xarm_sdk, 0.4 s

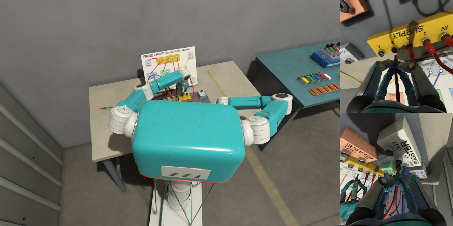R 372 -75 98, 22 65 -73, -64 66 39, 0, tips 0 1 120, 7 0 123, 0 14 121, -11 0 120. L 578 29 101, 30 2 -95, -72 66 -21, 5, tips 0 7 123, 8 0 122, 0 -11 123, -9 0 123. Base. Camera -406 44 1075, 61 4 -79, 8 -100 1
right.set_servo_cartesian([371.8, -74.8, 97.6, 151.8, 33.8, -152.6])
right.set_gripper_position(0)
right.move_thumb(0.0, 0.6, 120.1)
right.move_index(6.9, 0.0, 122.9)
right.move_middle(0.0, 13.7, 121.2)
right.move_ring(-10.9, 0.0, 120.5)
left.set_servo_cartesian([577.8, 29.4, 100.8, -167.6, 12.4, -130.0])
left.set_gripper_position(31)
left.move_thumb(0.0, 6.6, 122.6)
left.move_index(8.3, 0.0, 121.8)
left.move_middle(0.0, -11.5, 123.3)
left.move_ring(-9.3, 0.0, 122.7)
base.move(0.0, 0.0, 0.0)

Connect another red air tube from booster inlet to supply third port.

right.set_servo_cartesian([371.8, -74.9, 96.7, 152.2, 33.9, -152.4])
right.move_thumb(0.0, 15.7, 108.8)
right.move_index(-21.4, 0.0, 100.7)
right.move_middle(0.0, -10.5, 105.1)
right.move_ring(9.4, 0.0, 105.3)
left.set_servo_cartesian([576.7, 28.9, 99.6, -167.6, 12.7, -130.0])
left.set_gripper_position(0)
left.move_thumb(0.0, -13.1, 108.7)
left.move_index(-17.6, 0.0, 101.8)
left.move_middle(0.0, 18.8, 101.1)
left.move_ring(18.8, -4.0, 101.6)
base.move(-0.2, 0.0, 0.0)
